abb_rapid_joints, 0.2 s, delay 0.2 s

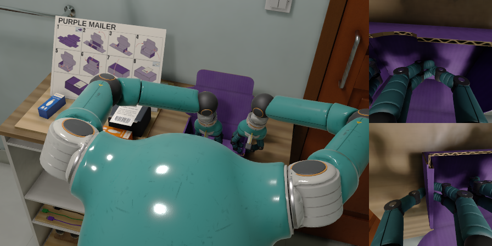R joints 82 49 -83 94 72 -60 -21, 526 -109 33, 22 15 -96, 0 99 15, 9, tips 0 -16 144, 12 10 144, -12 9 144. L joints 83 30 -81 83 61 -67 -15, 535 5 18, 30 -8 -95, 5 100 -7, 0, tips 0 4 143, 12 -1 142, -12 -2 145. Torso joints 470. Base. Camera -521 -92 995, 75 13 -64, 21 -98 4
T_ROB_R: MoveAbsJ [82.2,48.5,-83.0,93.8,72.3,-59.9,-21.4], vmax, fine, tool0;
T_ROB_R: g_MoveTo 8.8;
T_ROB_R: Set_thumb [0.0,-16.5,143.9];
T_ROB_R: Set_index [11.5,9.9,144.3];
T_ROB_R: Set_middle [-11.5,9.0,144.0];
T_ROB_L: MoveAbsJ [83.2,29.9,-81.4,83.5,60.8,-67.2,-15.0], vmax, fine, tool0;
T_ROB_L: g_MoveTo 0.0;
T_ROB_L: Set_thumb [0.0,4.5,142.8];
T_ROB_L: Set_index [11.5,-0.6,141.7];
T_ROB_L: Set_middle [-11.5,-1.9,145.4];
Set_torso [470.4];
Set_base [0.0,0.0,0.0];

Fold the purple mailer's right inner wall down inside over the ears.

T_ROB_R: MoveAbsJ [82.4,48.3,-82.8,93.8,72.5,-59.8,-21.4], vmax, fine, tool0;
T_ROB_R: g_MoveTo 15.7;
T_ROB_R: Set_thumb [0.0,-19.1,144.2];
T_ROB_R: Set_index [11.5,14.5,145.6];
T_ROB_R: Set_middle [-11.5,14.0,145.4];
T_ROB_L: MoveAbsJ [82.7,29.8,-81.8,83.2,60.3,-66.8,-14.9], vmax, fine, tool0;
T_ROB_L: Set_thumb [0.0,-20.5,126.8];
T_ROB_L: Set_index [11.5,14.4,134.7];
T_ROB_L: Set_middle [-11.5,18.1,133.5];
